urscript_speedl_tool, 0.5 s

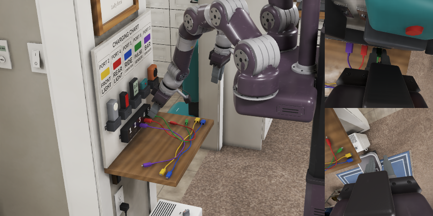R 192 853 1908, -16 98 8, 52 1 86, 27. L -73 911 1728, -46 87 18, 36 0 93, 16. Base. Camera 983, -2 46 89, 100 4 0

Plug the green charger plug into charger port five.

speedl(in_tool([-0.001, 0.000, 0.000, 0.00, 0.00, 0.00]), a=5) # right
rq_move(183) # right
speedl(in_tool([-0.008, 0.000, -0.004, 0.00, 0.00, 0.00]), a=5) # left
rq_move(255) # left
set_base([0.001, 0.000, 0.001])
